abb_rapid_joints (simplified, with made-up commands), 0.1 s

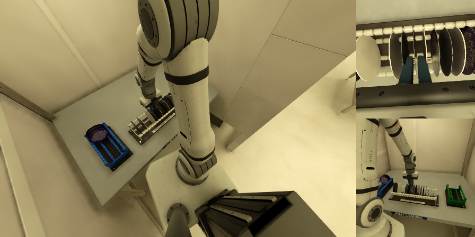R joints -7 13 130 1 37 -14, 436 45 119, 0 1 -100, 34 -94 -1, 8. Torso joints 484. Camera -14 118 682, 48 -25 -84, -46 -89 0
MoveAbsJ [-6.6,13.0,130.1,0.6,37.0,-13.5], v10, fine, tool0;
g_MoveTo 8.0;
Set_torso [484.3];

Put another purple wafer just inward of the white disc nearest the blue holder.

MoveAbsJ [-6.6,11.9,129.6,0.5,38.6,-13.5], v50, fine, tool0;
g_MoveTo 9.0;
